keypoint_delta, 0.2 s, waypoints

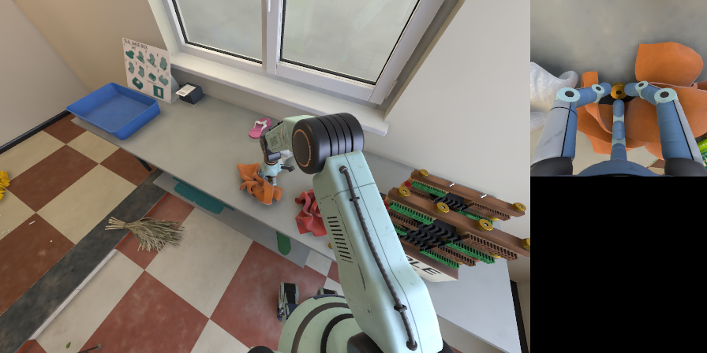R 26 750 471, 1 100 -1, -68 0 -73, 22, tips 0 -20 145, 16 9 144, -16 9 144. Base. Camera 774, 0 84 55, 100 0 0

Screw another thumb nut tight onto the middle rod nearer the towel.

R500506500491500491509500509t500505498i494497498m506496498 B500500500
